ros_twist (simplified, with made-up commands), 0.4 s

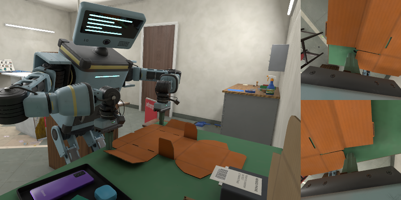R 412 -215 15, -1 1 -100, 3 -100 -1, 0. L 403 193 15, 0 0 -100, 2 -100 0, 0. Base. Camera 962 -710 358, -57 80 -20, 81 59 4

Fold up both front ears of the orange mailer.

right_twist: {linear: {x: -0.001, y: 0.020, z: -0.009}, angular: {x: -0.01, y: 0.00, z: 0.00}}
right_gripper: {position: 0.000}
left_twist: {linear: {x: 0.000, y: -0.021, z: -0.008}, angular: {x: 0.00, y: 0.00, z: 0.00}}
left_gripper: {position: 0.000}
cmd_vel: {linear: {x: 0.000, y: 0.000}, angular: {z: 0.000}}
